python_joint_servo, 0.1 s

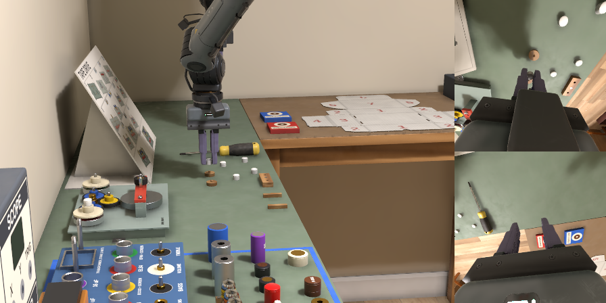R joints 38 57 -106 123 -43 -53 -44, 143 -229 182, 0 0 -100, 1 -100 0, 46. L joints 13 38 -79 91 -33 -51 18, 190 166 52, 0 0 -100, -100 -1 0, 14. Torso joints 717. Base. Camera 267 1793 526, -7 -96 -27, -100 8 -2
right.servo_j([0.657, 0.988, -1.848, 2.142, -0.752, -0.928, -0.775])
right.gripper.move(0.046)
left.servo_j([0.226, 0.659, -1.371, 1.592, -0.571, -0.895, 0.310])
left.gripper.move(0.014)
torso.move(0.717)
base.move(0.000, 0.000, 0.000)

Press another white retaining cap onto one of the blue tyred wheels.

right.servo_j([0.658, 0.988, -1.848, 2.143, -0.754, -0.928, -0.773])
left.servo_j([0.230, 0.738, -1.270, 1.722, -0.753, -0.919, 0.409])
left.gripper.move(0.000)
